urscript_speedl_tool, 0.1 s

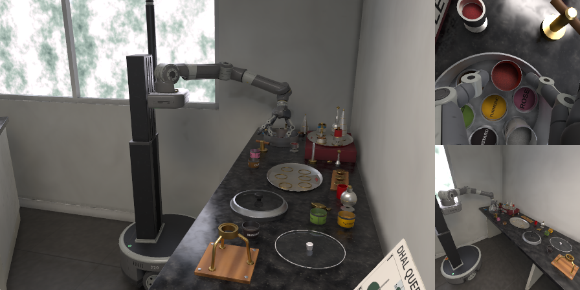R 358 544 2002, -12 86 -50, -99 -13 3, 59, tips 0 -43 176, 30 118 162, 0 40 179, -30 119 162. Base. Camera 604, 0 29 96, 100 1 0

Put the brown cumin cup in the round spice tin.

speedl(in_tool([0.084, 0.023, -0.094, 0.06, 0.00, -0.07]), a=5)
rq_move(154)
set_thumb([0.000, 0.000, 0.000])
set_index([0.000, 0.010, -0.003])
set_middle([0.000, 0.000, 0.000])
set_ring([0.000, 0.014, -0.003])
set_base([0.000, 0.000, 0.00])
